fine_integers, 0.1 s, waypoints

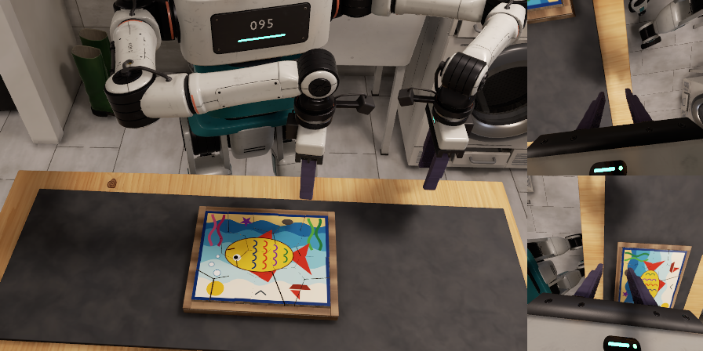R 432 27 123, 1 0 -100, 93 -36 0, 57. L 438 284 82, 0 0 -100, -97 26 0, 48. Base. Camera 1055 -203 916, -63 14 -76, 22 97 0
43160,2705,12315,25938,17713,94,5685,43779,28403,8196,19156,-24876,-30,4825,0,0,0

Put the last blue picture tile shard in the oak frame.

40635,2757,14101,26086,17517,-6,5685,43776,28394,8218,19147,-24883,-10,4825,-2,-1,2
